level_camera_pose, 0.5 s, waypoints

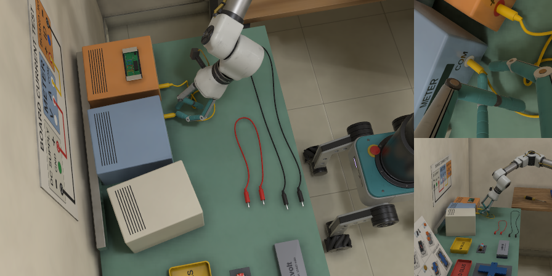R -110 1305 598, -58 81 -10, 80 59 15, 38, tips 0 53 155, 14 8 200, -6 3 195. Camera 1351, -2 93 37, 100 2 0
R472826400442581490580559515038t500500500i500500500m500500500

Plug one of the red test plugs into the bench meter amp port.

R472827399442581490580559515044m492506504
